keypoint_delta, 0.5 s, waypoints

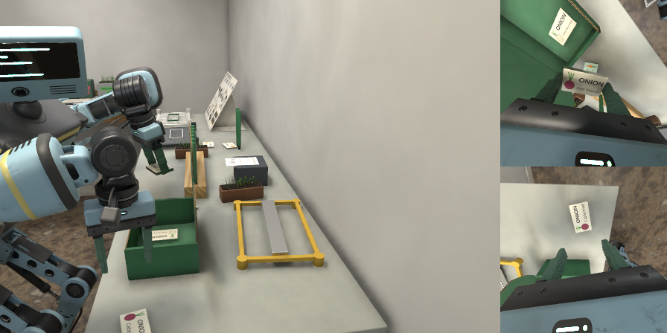R -223 398 561, -1 100 -1, -91 -1 -42, 66. L -249 355 931, 21 97 9, -59 6 81, 74. Base. Camera 1307, 0 36 93, 100 0 0

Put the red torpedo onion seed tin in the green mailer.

L509538429526498493452507480 B500500500
